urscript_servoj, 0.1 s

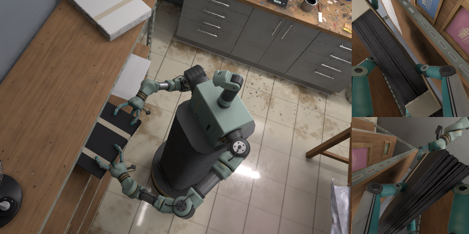R joints -17 20 20 132 -125 60 128, 423 -244 881, 82 53 -21, 19 9 98, 84, tips 0 -15 138, 53 44 145, -57 36 146. L joints 74 23 -103 75 -8 28 66, 581 -89 879, 15 -95 -27, -7 27 -96, 84, tips 0 19 140, 53 -39 146, -56 -32 146. Torso joints 481. Camera 685 404 2428, -31 -32 -89, -88 45 15
servoj([-0.3003, 0.3552, 0.3410, 2.3034, -2.1888, 1.0446, 2.2300]) # right
rq_move(103) # right
set_thumb([0.000, -0.015, 0.138]) # right
set_index([0.053, 0.044, 0.145]) # right
set_middle([-0.057, 0.036, 0.146]) # right
servoj([1.2922, 0.3997, -1.7919, 1.3113, -0.1326, 0.4949, 1.1502]) # left
rq_move(104) # left
set_thumb([0.000, 0.019, 0.140]) # left
set_index([0.053, -0.039, 0.146]) # left
set_middle([-0.056, -0.032, 0.146]) # left
set_torso([0.481])

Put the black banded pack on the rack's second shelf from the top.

servoj([-0.3123, 0.3269, 0.3240, 2.1927, -2.1494, 0.9659, 2.1139]) # right
rq_move(129) # right
set_thumb([0.000, 0.005, 0.124]) # right
set_index([0.053, 0.027, 0.147]) # right
set_middle([-0.054, 0.030, 0.146]) # right
servoj([1.2255, 0.2752, -1.7770, 1.0565, -0.1832, 0.6644, 1.0442]) # left
rq_move(130) # left
set_thumb([0.000, 0.002, 0.129]) # left
set_index([0.055, -0.027, 0.147]) # left
set_middle([-0.053, -0.028, 0.146]) # left
